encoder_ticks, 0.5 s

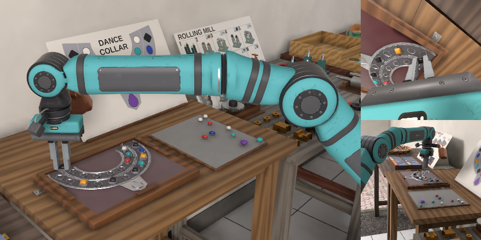R joints -24 38 53 0 89 89, 934 395 880, 0 -1 -100, 91 42 -1, 14. Camera 255 1126 1450, 40 -81 -43, -89 -45 1
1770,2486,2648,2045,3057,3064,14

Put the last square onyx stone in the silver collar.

1769,2495,2659,2046,3035,3064,0
